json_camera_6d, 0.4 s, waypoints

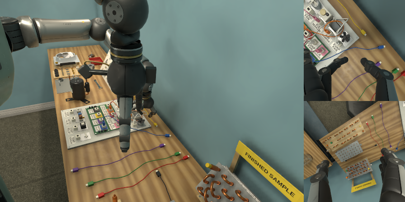R -55 45 463, -5 85 53, -2 -53 85, 126, tips 0 -75 145, 23 74 147, 0 74 147, -23 74 147. L -35 71 1114, -1 65 76, 93 28 -22, 31, tips 0 25 145, 23 -103 129, 0 -23 146, -23 -101 131. Base. Camera 807, 5 -85 -53
{"right": {"position": [-0.055, 0.045, 0.463], "rotation": [-0.999, -0.030, -0.044, -0.021, -0.528, 0.849], "gripper": 0.126, "thumb": [0.000, -0.075, 0.145], "index": [0.023, 0.074, 0.147], "middle": [0.000, 0.074, 0.147], "ring": [-0.023, 0.074, 0.147]}, "left": {"position": [-0.035, 0.071, 1.114], "rotation": [0.355, -0.711, 0.607, 0.935, 0.279, -0.219], "gripper": 0.031, "thumb": [0.000, 0.025, 0.145], "index": [0.023, -0.103, 0.129], "middle": [0.000, -0.023, 0.146], "ring": [-0.023, -0.101, 0.131]}, "base": [0.000, 0.000, 0.000]}

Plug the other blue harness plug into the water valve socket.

{"right": {"position": [-0.055, 0.045, 0.463], "rotation": [-0.999, -0.031, -0.044, -0.021, -0.529, 0.848], "gripper": 0.126, "thumb": [0.000, -0.075, 0.145], "index": [0.023, 0.074, 0.147], "middle": [0.000, 0.074, 0.147], "ring": [-0.023, 0.074, 0.147]}, "left": {"position": [0.014, 0.090, 1.122], "rotation": [0.661, -0.698, 0.276, 0.706, 0.453, -0.544], "gripper": 0.031, "thumb": [0.000, 0.025, 0.145], "index": [0.023, -0.102, 0.130], "middle": [0.000, -0.023, 0.146], "ring": [-0.023, -0.103, 0.129]}, "base": [0.000, 0.000, 0.000]}
